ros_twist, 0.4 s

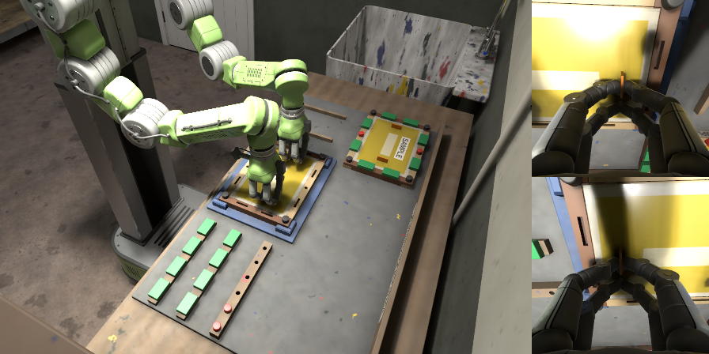R 517 -135 60, 10 1 -100, 0 100 1, 0, tips 18 -7 146, 18 9 146, -18 7 147, -18 -6 147. L 516 35 60, 10 1 -100, 0 100 1, 0, tips 18 9 146, 18 -7 146, -18 -7 146, -18 7 146. Base. Camera 800 -720 813, -31 62 -72, 89 45 0

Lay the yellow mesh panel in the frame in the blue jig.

right_twist: {linear: {x: 0.001, y: 0.000, z: 0.008}, angular: {x: 0.00, y: 0.00, z: 0.00}}
right_gripper: {position: 0.023}
right_thumb: {thumb_x: 0.000, thumb_y: -0.037, thumb_z: 0.002}
right_index: {index_x: 0.000, index_y: 0.037, index_z: 0.002}
right_middle: {middle_x: 0.000, middle_y: 0.032, middle_z: 0.001}
right_ring: {ring_x: 0.000, ring_y: -0.035, ring_z: 0.001}
left_twist: {linear: {x: 0.001, y: 0.001, z: 0.006}, angular: {x: 0.00, y: 0.00, z: 0.00}}
left_gripper: {position: 0.023}
left_thumb: {thumb_x: -0.001, thumb_y: 0.038, thumb_z: 0.001}
left_index: {index_x: 0.000, index_y: -0.036, index_z: 0.001}
left_middle: {middle_x: 0.000, middle_y: -0.034, middle_z: 0.002}
left_ring: {ring_x: 0.000, ring_y: 0.034, ring_z: 0.002}
cmd_vel: {linear: {x: 0.000, y: 0.000}, angular: {z: 0.000}}
